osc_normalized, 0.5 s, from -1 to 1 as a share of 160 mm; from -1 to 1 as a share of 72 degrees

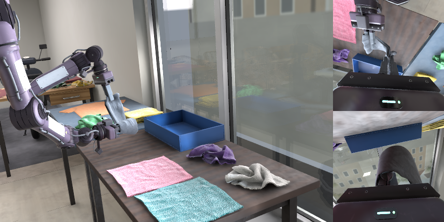R 526 23 134, 98 20 1, -20 98 10, 5. L 493 111 246, 20 -5 -98, -19 98 -9, 5. Base. Camera 49 -1334 544, 43 87 -25, 88 -46 -8

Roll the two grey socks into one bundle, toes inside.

[-0.030, 0.150, -0.020, -0.027, -0.004, 0.001, 1.00, 0.028, -0.167, 0.050, -0.042, -0.074, 0.016, 1.00, 0.000, 0.000, 0.000]
